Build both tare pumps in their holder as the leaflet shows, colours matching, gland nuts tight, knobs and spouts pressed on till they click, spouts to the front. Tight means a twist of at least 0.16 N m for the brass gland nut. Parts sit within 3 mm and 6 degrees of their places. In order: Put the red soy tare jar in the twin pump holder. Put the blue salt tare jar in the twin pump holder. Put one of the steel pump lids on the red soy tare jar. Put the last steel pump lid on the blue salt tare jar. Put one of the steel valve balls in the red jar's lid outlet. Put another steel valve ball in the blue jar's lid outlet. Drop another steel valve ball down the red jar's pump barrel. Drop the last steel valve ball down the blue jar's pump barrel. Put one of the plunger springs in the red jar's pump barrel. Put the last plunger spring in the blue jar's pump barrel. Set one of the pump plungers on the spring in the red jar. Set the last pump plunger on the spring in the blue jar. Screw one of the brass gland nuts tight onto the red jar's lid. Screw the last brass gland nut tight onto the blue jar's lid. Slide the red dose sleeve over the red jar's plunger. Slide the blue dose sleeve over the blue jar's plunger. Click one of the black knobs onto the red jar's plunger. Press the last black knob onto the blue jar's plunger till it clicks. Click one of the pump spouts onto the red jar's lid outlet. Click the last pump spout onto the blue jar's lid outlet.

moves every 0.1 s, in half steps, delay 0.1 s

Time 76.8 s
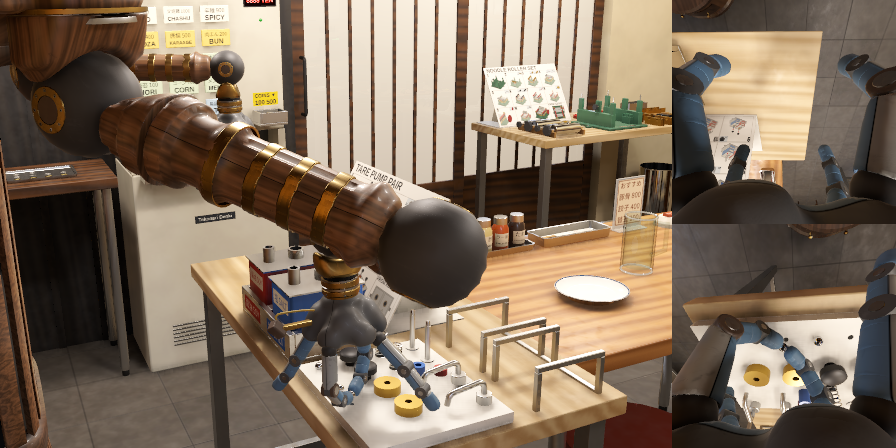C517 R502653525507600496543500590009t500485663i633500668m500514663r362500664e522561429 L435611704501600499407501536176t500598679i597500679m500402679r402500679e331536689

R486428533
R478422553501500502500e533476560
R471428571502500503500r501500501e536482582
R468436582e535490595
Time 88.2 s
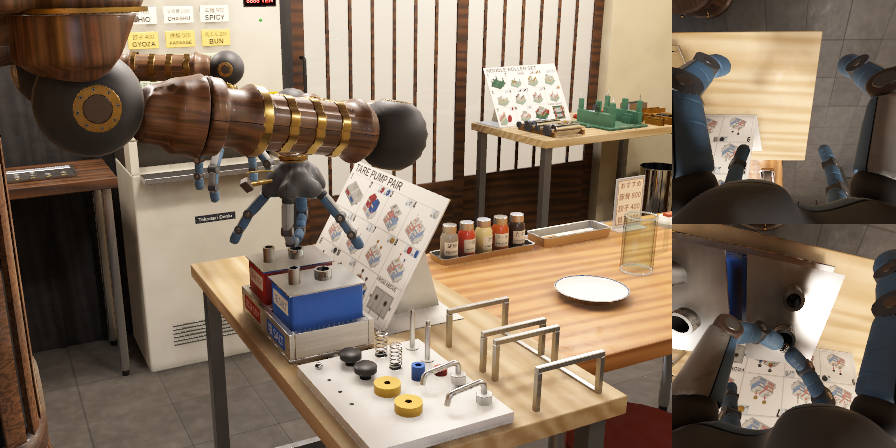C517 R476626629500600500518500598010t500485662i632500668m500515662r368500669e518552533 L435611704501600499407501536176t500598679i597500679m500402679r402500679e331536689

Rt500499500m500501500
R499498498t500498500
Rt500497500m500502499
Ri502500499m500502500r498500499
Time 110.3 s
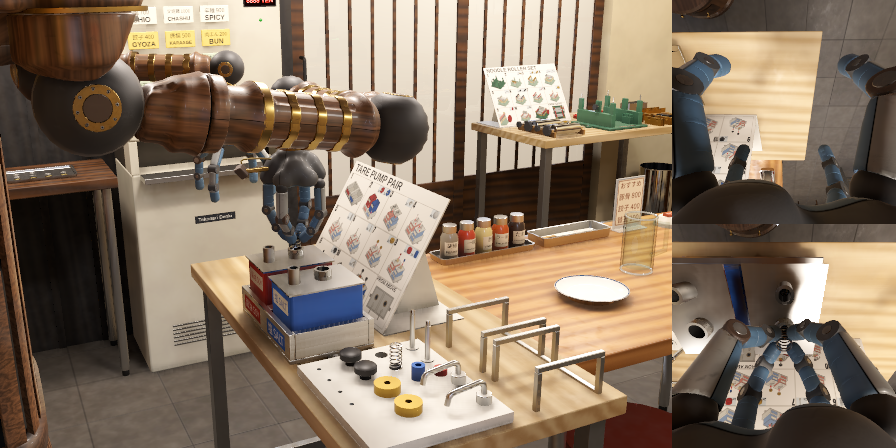C517 R476619629500600500535500594018t500481678i519500678m500519679r481500678e519549534 L435611704501600499407501536176t500598679i597500679m500402679r402500679e331536689

R501510497
R499510498
R498508497t500504498i496500498m499494497r505500498
R498504497t500501499i499500499m500498499r502500499
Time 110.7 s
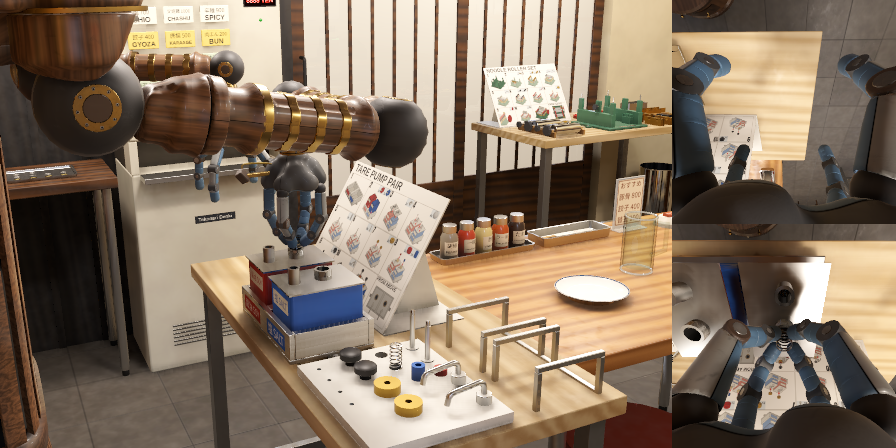C517 R476621629500600500535500594018t500481678i519500678m500519679r481500678e518550534 L435611704501600499407501536176t500598679i597500679m500402679r402500679e331536689

Rt500499500i501500500m500501500r499500500
Rt500499500i501500500m500501500r499500500
Rt500498500i502500500m500502500r498500500
Rt500498500i503500500m500502500r498500500
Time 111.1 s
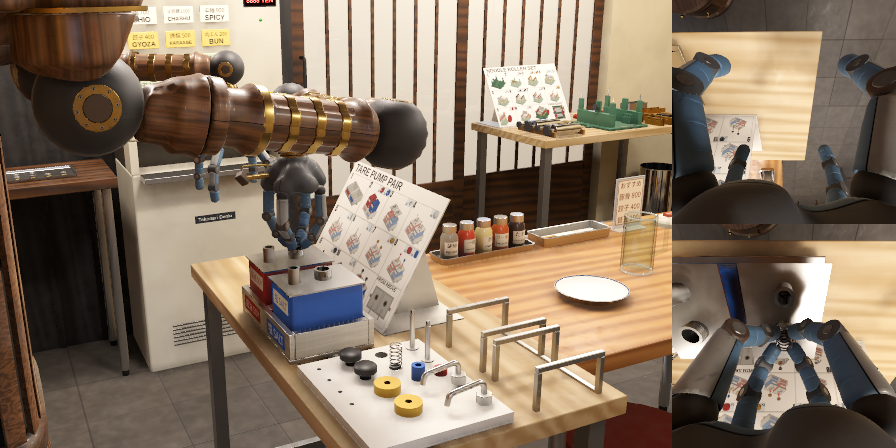C517 R476622629500600500535500594021t500480678i521500679m500521679r480500679e518550534 L435611704501600499407501536176t500598679i597500679m500402679r402500679e331536689

Rt500496500i504500500m500504500r496500500
Rm500504500r496500500
hold
Rt500498500r498500500
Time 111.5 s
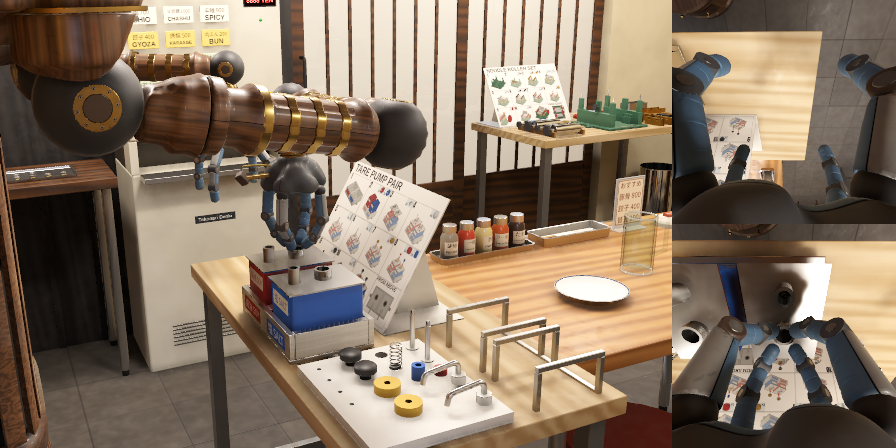C517 R476622629500600500535500594029t500476678i525500679m500525679r476500679e518550534 L435611704501600499407501536176t500598679i597500679m500402679r402500679e331536689

Ri501500500
Rr499500500
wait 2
R505474489t500498500i502500500m500503499r498500500e505486497
R513452477e514472485
R528452452t500498501m500502500e528474459
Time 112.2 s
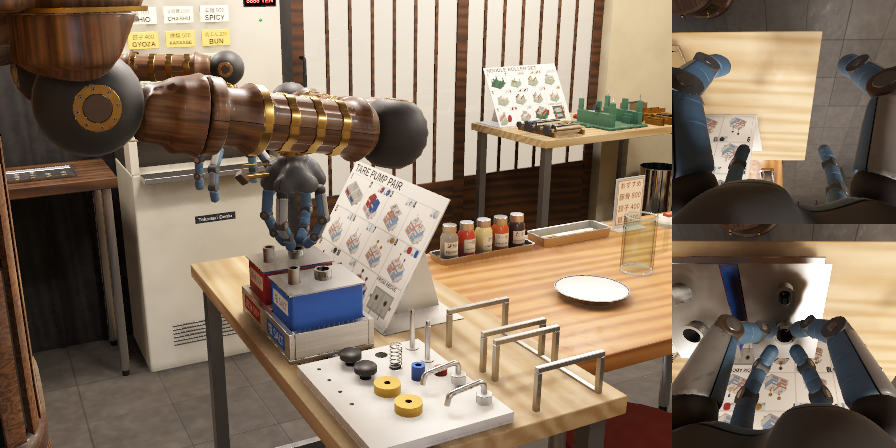C517 R477618628500600500535500594033t500473678i526500678m500526679r474500679e520547532 L435611704501600499407501536176t500598679i597500679m500402679r402500679e331536689

R543466428e537486434
R552482416e538496421
R554494415e533504420
R554504415e529508415
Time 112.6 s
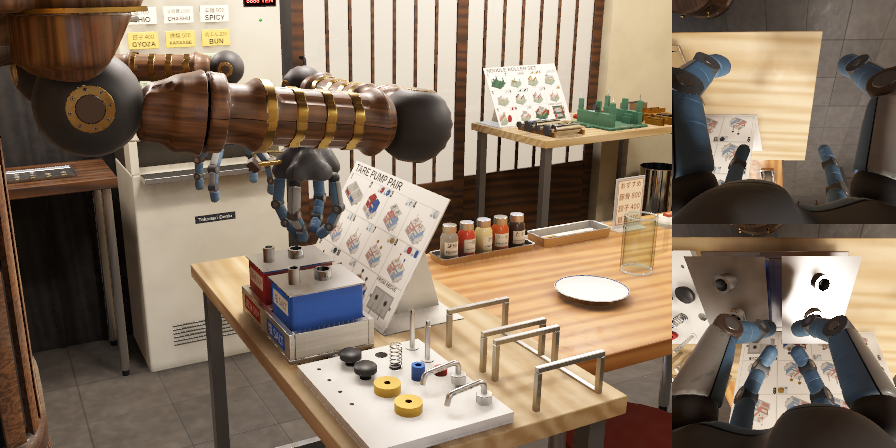C517 R486612613501600501535499594036t500472679i527500679m500528679r473500679e529546514 L435611703501600499407501536176t500598679i597500679m500402679r402500679e331536689

R551510415498500501500e525510413
R551514415e521508413
R552518416
R550522418
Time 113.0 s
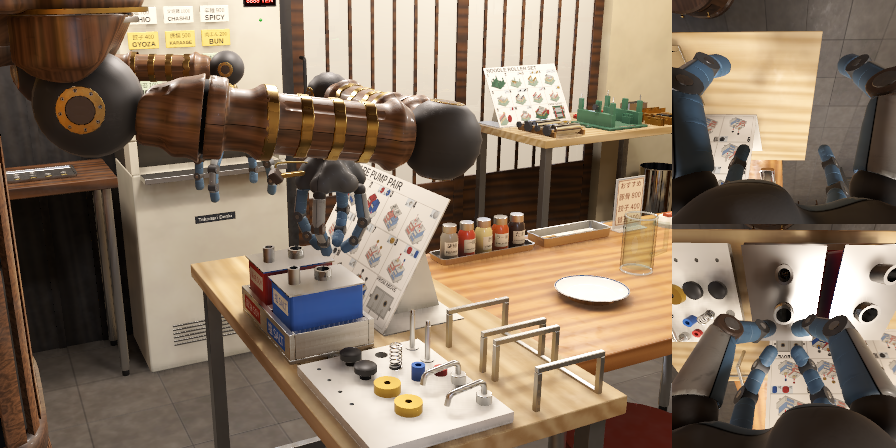C517 R498615595500600501535499594036t500472679i527500679m500528679r473500679e534548493 L435611704501600499407502536176t500598679i597500679m500402679r402500679e331536689

R550526418e507514413
R550530418e504508413
R549534419
R548538421
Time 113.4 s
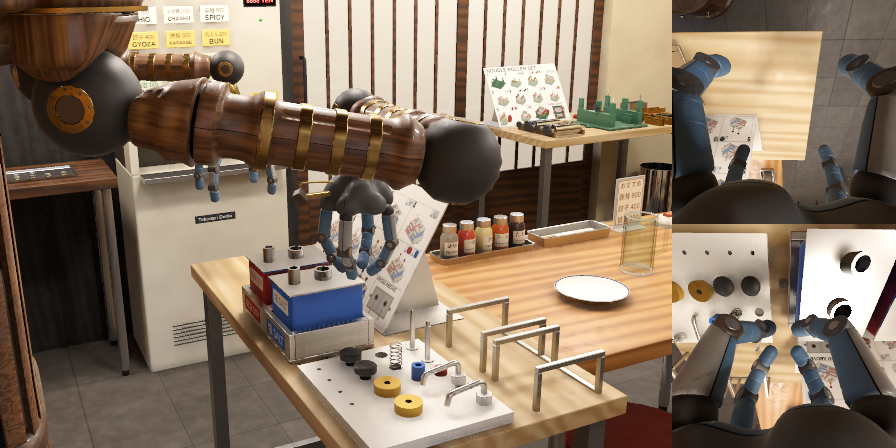C517 R509622577500600500535500594036t500472679i527500679m500528679r473500679e535551473 L435611704501600499407502536176t500598679i597500679m500402679r402500679e331536689

R546542425
R544550429e488518429
R538558435e487516439
R526556453
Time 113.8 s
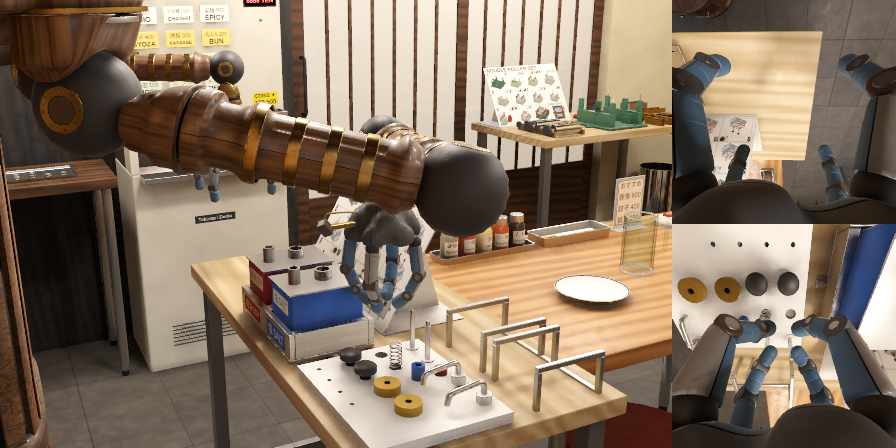C517 R521634560500600500535500594036t500472679i527500679m500528679r473500679e532555456 L435611704501600499407502536176t500598679i597500679m500402679r402500679e331536689

R514548474
R505528489
hold
hold
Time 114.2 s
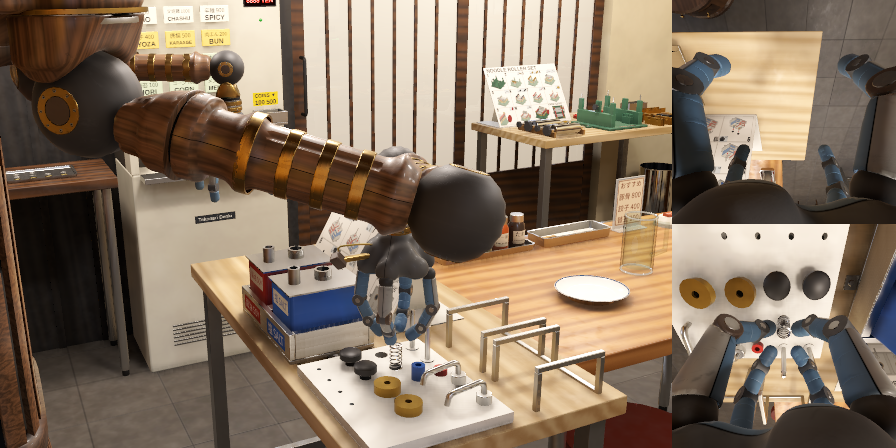C517 R523641557500600500535500594036t500472679i527500679m500528679r473500679e531559453 L435611704501600499407501536176t500598679i597500679m500402679r402500679e331536689

hold
R501518497
R501538497
R499538498
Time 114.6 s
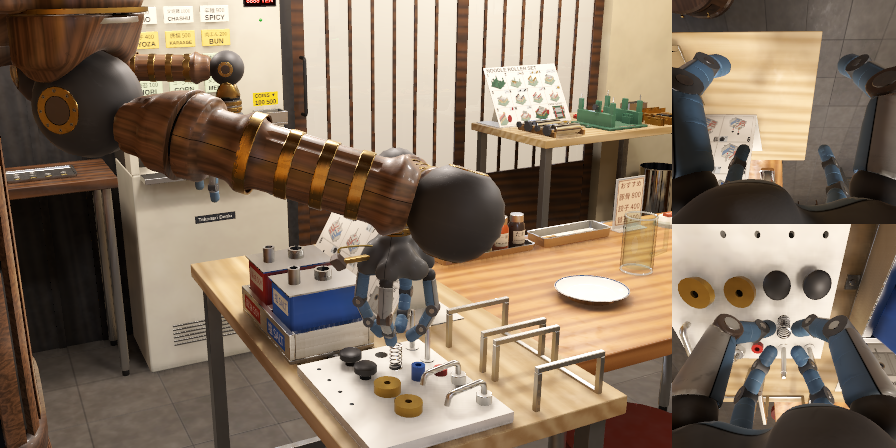C517 R523644557500600500535500594036t500472679i527500679m500528679r473500679e530561453 L435611704501600499407501536176t500598679i597500679m500402679r402500679e331536689

R499526498
R498512497
hold
hold
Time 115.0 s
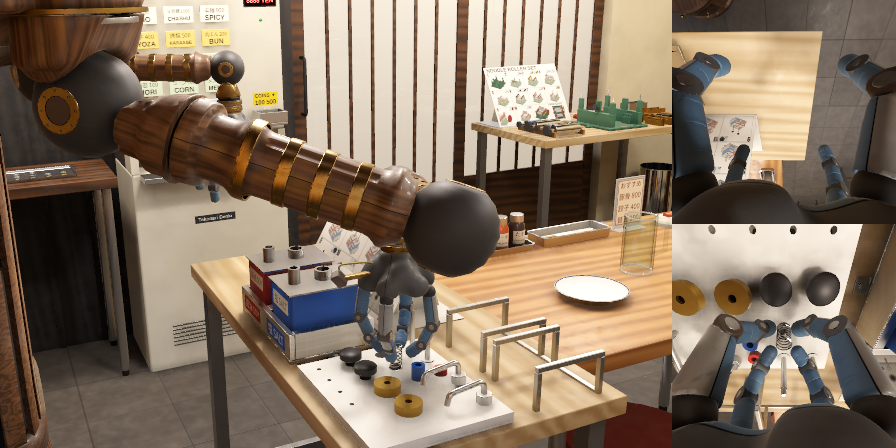C517 R523649557500600500535500594036t500472679i527500679m500528679r473500679e529563453 L435611704501600499407501536176t500598679i597500679m500402679r402500679e331536689

Rt500504500i498500500m500497500r502500500
Rt500509500i492500500m500492500r508500500
Rt500513500i489500500m500488500r512500500
Rt500502499i498500499m500497499r502500499
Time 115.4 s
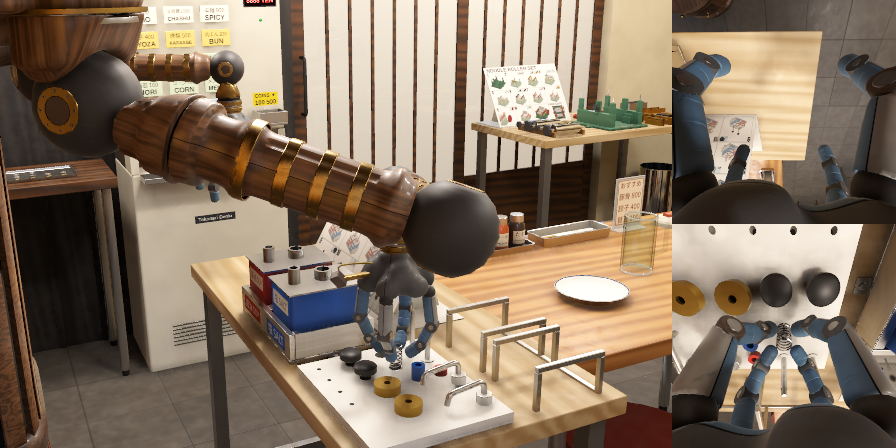C517 R523649556500600500535500594026t500478679i523500679m500523679r477500679e529563453 L435611704501600499407501536176t500598679i597500679m500402679r402500679e331536689

Rt500505497i493500496m500492496r507500496
Rt500508495i490500494m500489493r510500494
Rt500509496i489500495m500488495r511500495
Rm500489495
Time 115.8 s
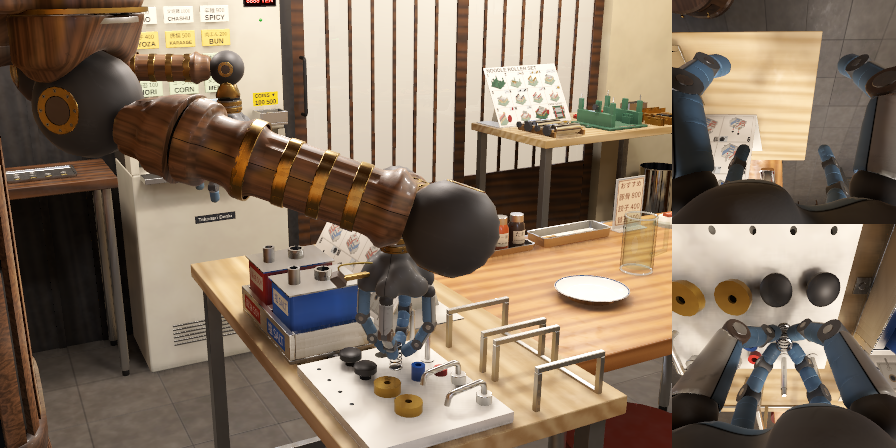C517 R523649556500600500535500594017t500482678i519500677m500519678r481500678e529563453 L435611704501600499407501536176t500598679i597500679m500402679r402500679e331536689

hold
R499498498
R499494498
R499482498
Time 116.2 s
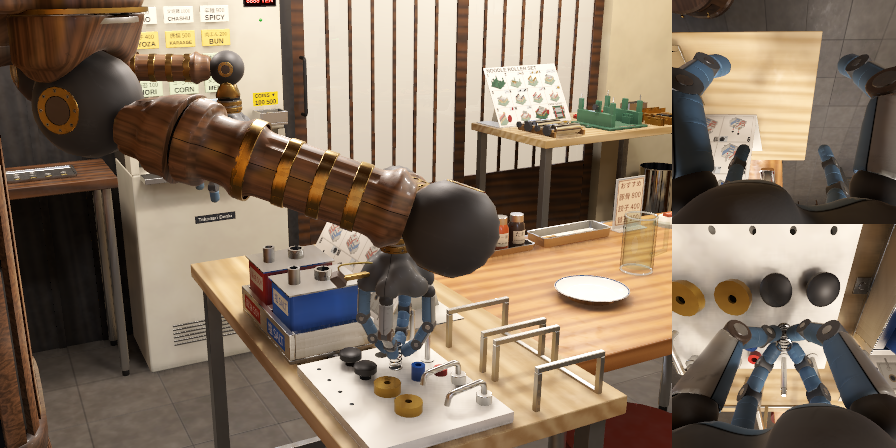C517 R523648557500600500535500594017t500482678i519500677m500519678r481500678e529563454 L435611704501600499407501536176t500598679i597500679m500402679r402500679e331536689

R499466498e507480503
R497454499503500501500e508472497
R495446503506500501500
R484432516508500504500
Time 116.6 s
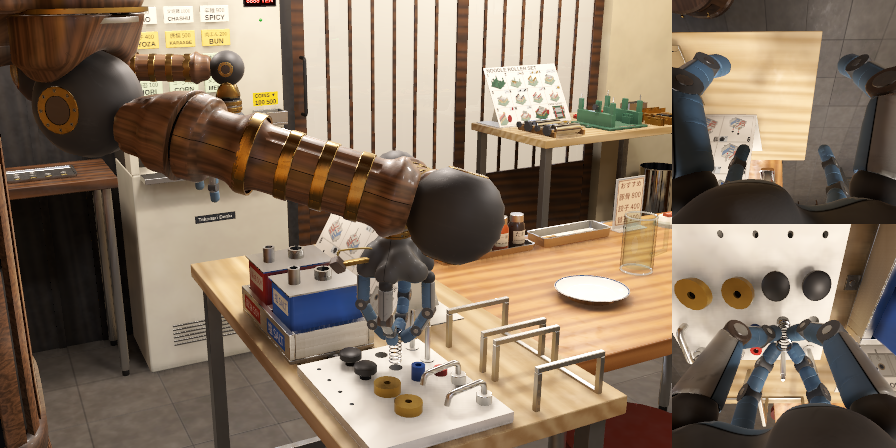C517 R522639557500600502535498594017t500482678i519500677m500519678r481500678e531558452 L435611704501600499407501536176t500598679i597500679m500402679r402500679e331536689

R473420531511500505500
R462422543512500507500
R455430552512500507500e511484534
R450436558512500507500e511488541
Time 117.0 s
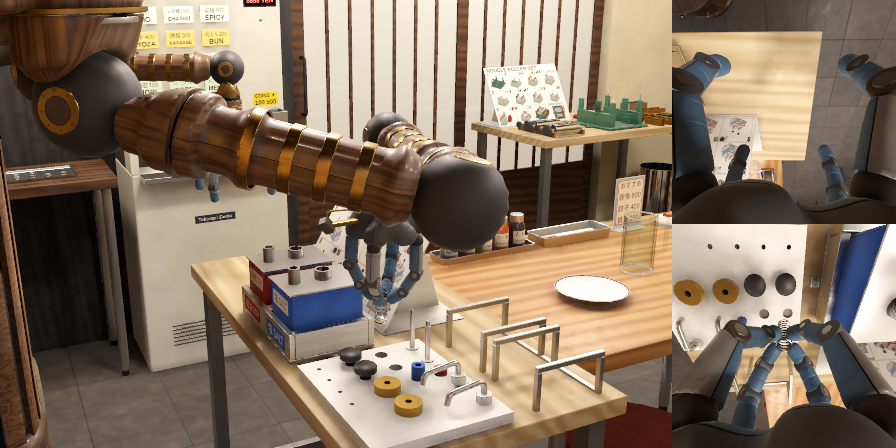C517 R514623567496599510535492593017t500482678i519500677m500519678r481500678e532555456 L435611704501600499407501536176t500598679i597500679m500402679r402500679e331536689

R448442559513500505500e509492545
R445448561513500505500
R443452563513500505500
R443460565513500505500
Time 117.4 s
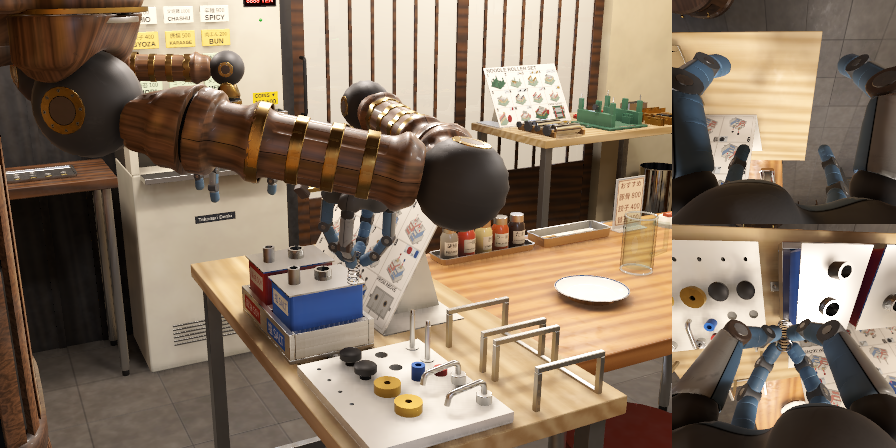C517 R502611581492598519536485592017t500482678i519500677m500519678r481500678e534553467 L435611704501600499407501536176t500598679i597500679m500402679r402500679e331536689

R443472565512500507500i489499495r509499496e502508559
R454492553511500505500e498512547
R469510536509500503500e495522525
R483512514e495520511
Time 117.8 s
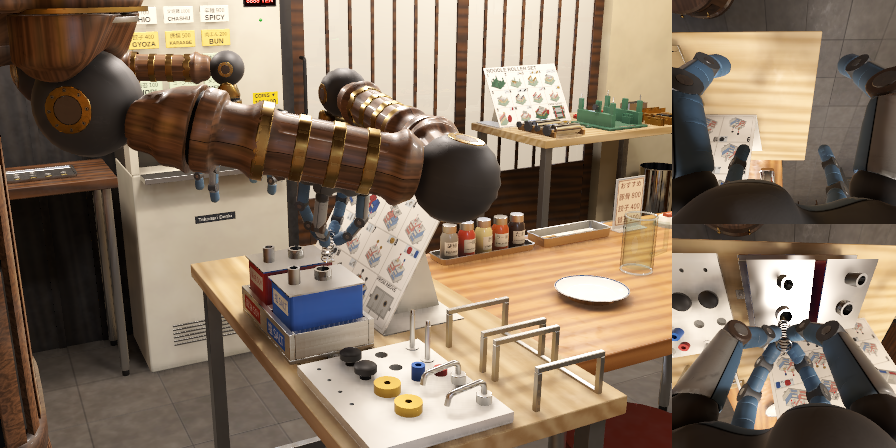C517 R493609594489596526536480591017t500482678i518500678m500519678r481500678e534556477 L435611704501600499407501536176t500598679i597500679m500402679r402500679e331536689

Rt500506497i492499495m501491495r508500496e498508501
Ri493499496m501492496r507500497
Rt500505498m501493497r506500498
Rm500493497
